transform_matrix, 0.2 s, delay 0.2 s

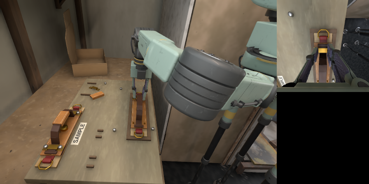R 552 -215 63, 0 0 -100, -98 18 0, 27. Base. Camera 684 340 436, -19 -82 -53, -98 19 6
matrix: -0.183 -0.983 0.004 0.552 -0.983 0.183 -0.004 -0.215 0.003 -0.005 -1.000 0.063; gripper: 0.027
base: 0.000 0.000 0.000

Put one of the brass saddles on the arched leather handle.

matrix: -0.183 -0.983 0.003 0.552 -0.983 0.183 -0.004 -0.215 0.003 -0.004 -1.000 0.063; gripper: 0.043
